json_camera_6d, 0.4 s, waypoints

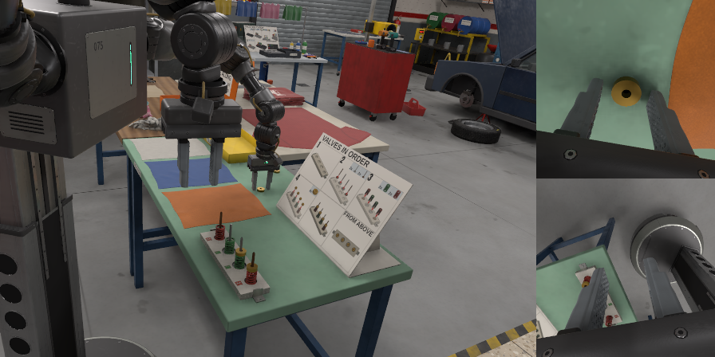R -108 -2 671, -11 91 41, -93 6 -37, 36. L -26 29 1588, -11 91 41, -93 5 -36, 44. Base. Camera 697, 11 -91 -41
{"right": {"position": [-0.108, -0.002, 0.671], "rotation": [0.356, 0.420, -0.835, -0.928, 0.057, -0.367], "gripper": 0.036}, "left": {"position": [-0.026, 0.029, 1.588], "rotation": [0.343, 0.421, -0.840, -0.933, 0.047, -0.357], "gripper": 0.044}, "base": [0.000, 0.000, 0.000]}

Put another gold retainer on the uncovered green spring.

{"right": {"position": [-0.108, -0.002, 0.671], "rotation": [0.356, 0.420, -0.835, -0.929, 0.057, -0.367], "gripper": 0.036}, "left": {"position": [-0.026, 0.033, 1.589], "rotation": [0.343, 0.420, -0.840, -0.933, 0.048, -0.357], "gripper": 0.044}, "base": [0.000, 0.000, 0.001]}
